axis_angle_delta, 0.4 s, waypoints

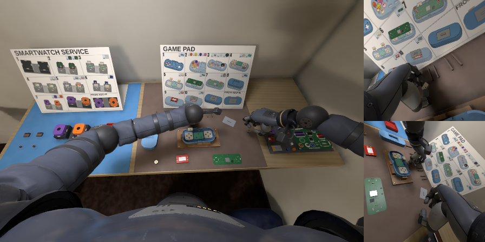R 447 -270 88, 0 0 -100, 69 72 0, 5, tips 18 32 106, 18 62 108, 6 43 74, -10 40 66, -22 39 59. L 540 -9 3, 0 0 -100, -98 -20 0, 12, tips 17 -28 106, 18 -66 108, 6 -44 74, -10 -40 66, -22 -39 60. Base. Head 4 58. Camera 119 4 652, 53 4 -85, 7 -100 0

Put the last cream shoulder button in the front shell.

right position: 0.0 0.0 0.0; gripper: 0.5; thumb: 0.0 0.0 0.0; index: 0.0 0.1 0.1; middle: 0.0 0.1 -0.1; ring: 0.0 0.0 0.0; little: 0.0 0.0 -0.1
left position: 0.0 0.1 -0.4; rotation: -0.01 0.14 -0.99 0.2; gripper: 1.2; thumb: 0.0 0.0 0.0; index: 0.0 0.0 0.0; middle: 0.0 0.0 0.0; ring: 0.0 0.0 0.0; little: 0.0 0.1 0.0
base: 0.0 0.0 0.0
